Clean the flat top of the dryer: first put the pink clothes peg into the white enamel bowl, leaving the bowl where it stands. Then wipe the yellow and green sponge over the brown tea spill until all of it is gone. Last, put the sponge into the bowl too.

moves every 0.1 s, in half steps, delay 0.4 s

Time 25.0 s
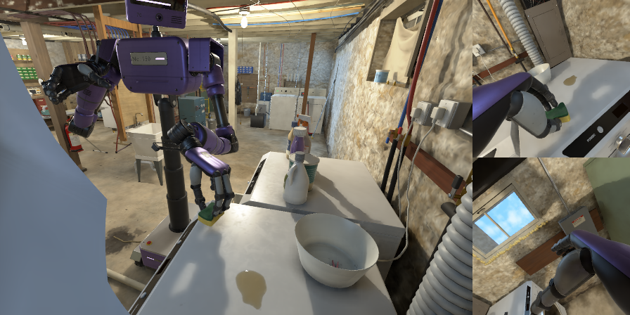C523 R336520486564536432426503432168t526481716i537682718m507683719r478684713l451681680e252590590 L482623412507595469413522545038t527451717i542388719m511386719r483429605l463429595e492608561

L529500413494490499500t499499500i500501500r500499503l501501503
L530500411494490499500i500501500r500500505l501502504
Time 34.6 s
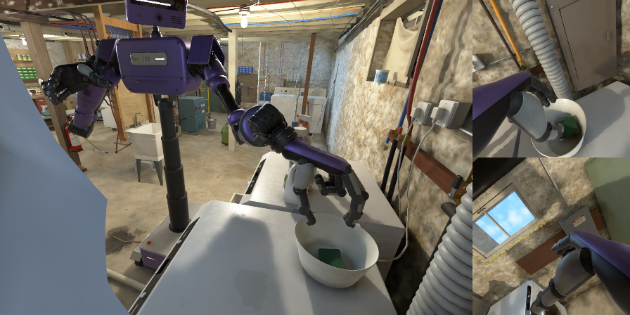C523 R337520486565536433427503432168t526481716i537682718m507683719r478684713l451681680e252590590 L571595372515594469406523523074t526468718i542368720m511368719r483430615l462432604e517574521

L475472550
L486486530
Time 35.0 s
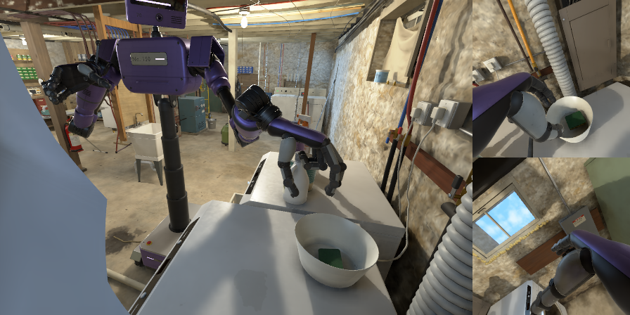C523 R337520486565536433427503432168t526481716i537682718m507683719r478684713l451681680e251590590 L562583390516593467406524523074t526468718i542368720m511368719r483430615l462432604e520582531

hold
hold
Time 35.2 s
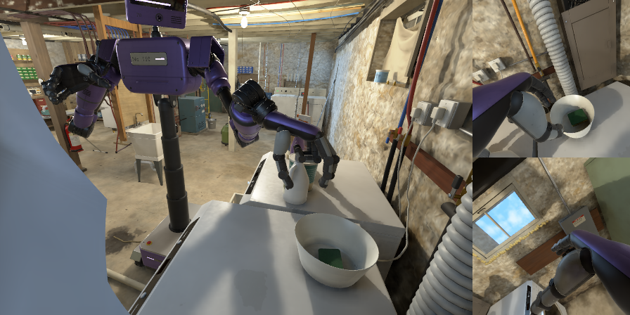C523 R336520486564536433427503432168t526481716i537682718m507683719r478684713l451681680e252590590 L560580394516593468406524523074t526468718i542368720m511368719r483430615l462432604e520583534

hold
hold
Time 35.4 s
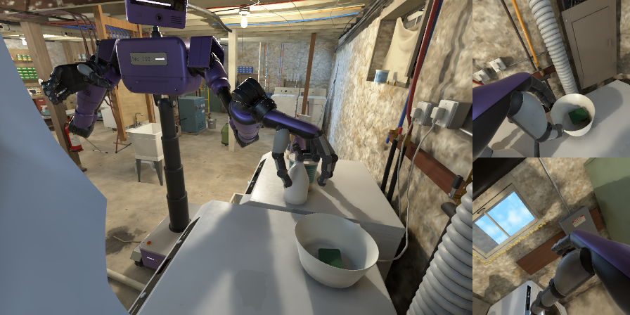C523 R336520486564536433427503432168t526481716i537682718m507683719r478684713l451681680e252590590 L559580395515594469405523523074t526468718i542368720m511368719r483430615l462432604e520583533

L501498504
hold
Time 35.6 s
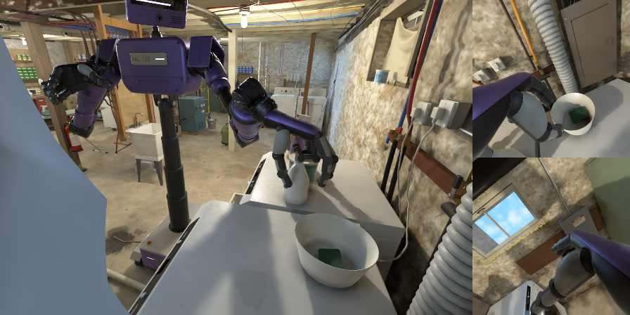C523 R337520486564536432427503432168t526481716i537682718m507683719r478684713l451681680e252590590 L559580395514594471405522524074t526468718i542368720m511368719r483430615l462432604e520583533

hold
hold
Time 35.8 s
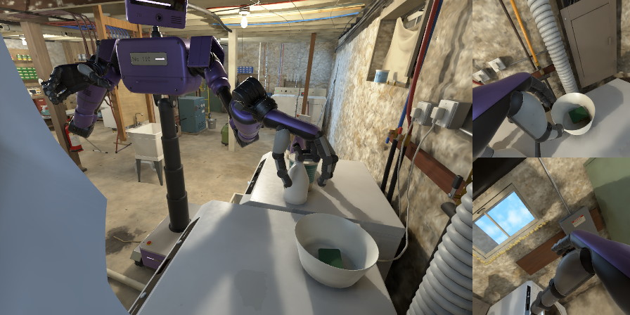C523 R336520486564536432427503432168t526481716i537682718m507683719r478684713l451681680e252590589 L559580395514595471405522524074t526468718i542368720m511368719r483430615l462432604e520582532

hold
hold
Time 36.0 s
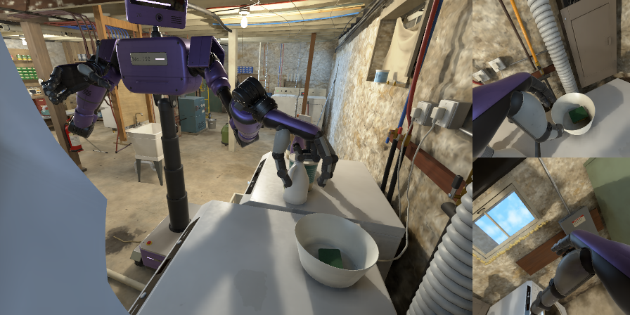C523 R337520486564536432427503432168t526481716i537682718m507683719r478684713l451681680e252590590 L559580395514595471405522524074t526468718i542368720m511368719r483430615l462432604e520582532

hold
hold
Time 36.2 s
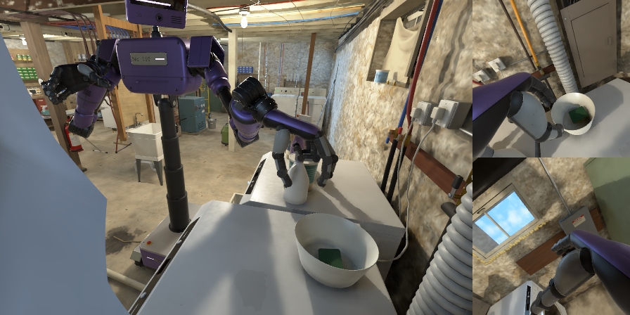C523 R336520486564536432427503432168t526481716i537682718m507683719r478684713l451681680e252590590 L559580395514595471405522524074t526468718i542368720m511368719r483430615l462432604e520582532

hold
hold
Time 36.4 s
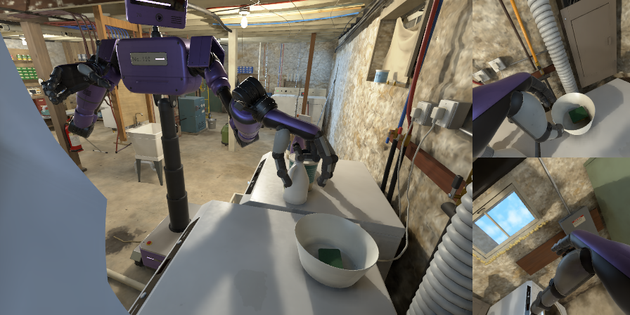C523 R336520486564536432427503432168t526481716i537682718m507683719r478684713l451681680e252590590 L559580395514595471405522524074t526468718i542368720m511368719r483430615l462432604e520582532

hold
hold
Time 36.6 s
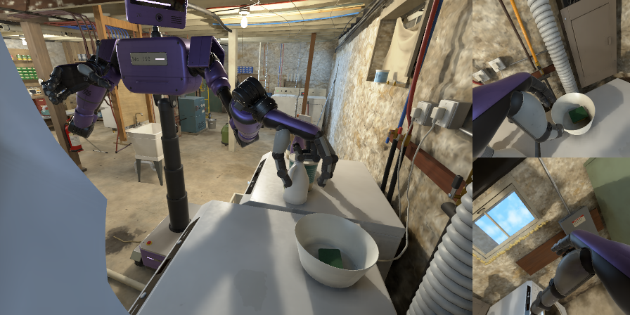C523 R336520486564536432427503432168t526481716i537682718m507683719r478684713l451681680e252590590 L559580395514595471405522524074t526468718i542368720m511368719r483430615l462432604e520582532

hold
hold
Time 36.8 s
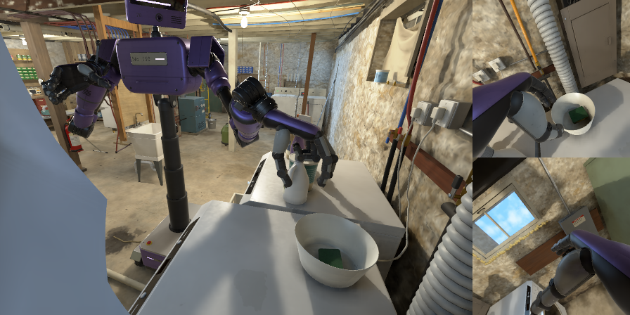C523 R336520486564536432427503432168t526481716i537682718m507683719r478684713l451681680e252590590 L559580395514595471405522524074t526468718i542368720m511368719r483430615l462432604e520582532

done
